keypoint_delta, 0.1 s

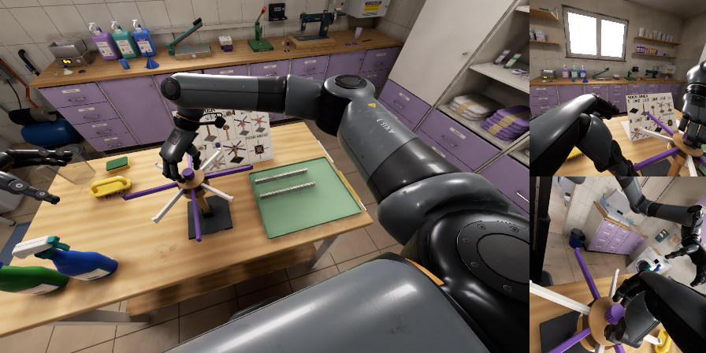R -231 431 360, -1 100 0, -62 -1 -79, 40, tips 16 18 123, 26 75 125, 6 75 124, -13 40 67. L -480 338 269, 63 72 30, 27 16 -95, 96, tips 17 13 122, 29 -106 123, 6 -107 125, -18 -107 121. Base. Head -20 52. Camera 717, 0 78 62, 100 0 0

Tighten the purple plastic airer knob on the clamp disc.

R498500499482500516521502486t500499500i500500500m500501500r500500500 L499500500501500500501500500 B500500500
